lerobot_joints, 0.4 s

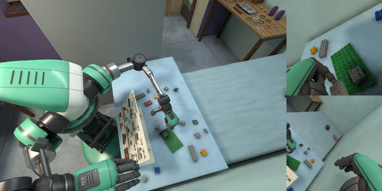R joints 111 18 -21 78 72 -114 -5, 522 -111 1257, 18 8 -98, 56 81 16, 96, tips 15 -12 123, 21 106 124, 4 106 125, -13 107 122, -28 104 102. L joints 80 73 -77 106 70 -46 17, 567 282 782, 1 0 -100, -93 37 -1, 16, tips 16 -25 124, 16 -65 126, 7 -45 63, -10 -42 56, -22 -42 51. Torso joints 155. Base. Camera 605 -72 1697, -30 43 -85, 84 54 -3
{"right_j1.pos": 111.4, "right_j2.pos": 17.7, "right_j3.pos": -21.3, "right_j4.pos": 78.5, "right_j5.pos": 71.6, "right_j6.pos": -114.1, "right_j7.pos": -5.0, "right_grip.pos": 100, "right_thumb_x.pos": 14.9, "right_thumb_y.pos": -12.0, "right_thumb_z.pos": 123.1, "right_index_x.pos": 21.1, "right_index_y.pos": 105.7, "right_index_z.pos": 124.2, "right_middle_x.pos": 4.0, "right_middle_y.pos": 106.3, "right_middle_z.pos": 125.3, "right_ring_x.pos": -12.5, "right_ring_y.pos": 106.7, "right_ring_z.pos": 121.6, "right_little_x.pos": -28.2, "right_little_y.pos": 104.4, "right_little_z.pos": 102.2, "left_j1.pos": 80.3, "left_j2.pos": 72.5, "left_j3.pos": -76.8, "left_j4.pos": 106.5, "left_j5.pos": 70.4, "left_j6.pos": -46.5, "left_j7.pos": 16.8, "left_grip.pos": 16, "left_thumb_x.pos": 16.0, "left_thumb_y.pos": -24.7, "left_thumb_z.pos": 123.7, "left_index_x.pos": 16.5, "left_index_y.pos": -65.2, "left_index_z.pos": 125.5, "left_middle_x.pos": 6.7, "left_middle_y.pos": -45.2, "left_middle_z.pos": 62.8, "left_ring_x.pos": -10.4, "left_ring_y.pos": -42.4, "left_ring_z.pos": 56.1, "left_little_x.pos": -22.0, "left_little_y.pos": -41.6, "left_little_z.pos": 51.0, "t1.pos": 155.0, "forward.pos": 0.0, "left.pos": 0.0, "turn_left.pos": 0.0}

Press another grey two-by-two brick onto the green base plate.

{"right_j1.pos": 111.4, "right_j2.pos": 17.7, "right_j3.pos": -21.3, "right_j4.pos": 78.5, "right_j5.pos": 71.6, "right_j6.pos": -114.1, "right_j7.pos": -5.0, "right_grip.pos": 100, "right_thumb_x.pos": 14.9, "right_thumb_y.pos": -12.0, "right_thumb_z.pos": 123.1, "right_index_x.pos": 21.1, "right_index_y.pos": 105.6, "right_index_z.pos": 124.3, "right_middle_x.pos": 3.9, "right_middle_y.pos": 106.3, "right_middle_z.pos": 125.3, "right_ring_x.pos": -12.6, "right_ring_y.pos": 106.7, "right_ring_z.pos": 121.6, "right_little_x.pos": -28.2, "right_little_y.pos": 104.3, "right_little_z.pos": 102.2, "left_j1.pos": 81.8, "left_j2.pos": 66.1, "left_j3.pos": -79.9, "left_j4.pos": 101.2, "left_j5.pos": 68.8, "left_j6.pos": -45.1, "left_j7.pos": 16.9, "left_grip.pos": 1, "left_thumb_x.pos": 18.3, "left_thumb_y.pos": -46.2, "left_thumb_z.pos": 117.0, "left_index_x.pos": 19.0, "left_index_y.pos": -43.3, "left_index_z.pos": 117.9, "left_middle_x.pos": 6.7, "left_middle_y.pos": -45.2, "left_middle_z.pos": 62.7, "left_ring_x.pos": -10.6, "left_ring_y.pos": -42.6, "left_ring_z.pos": 55.9, "left_little_x.pos": -21.3, "left_little_y.pos": -40.9, "left_little_z.pos": 51.6, "t1.pos": 155.0, "forward.pos": 0.0, "left.pos": -0.1, "turn_left.pos": 0.0}
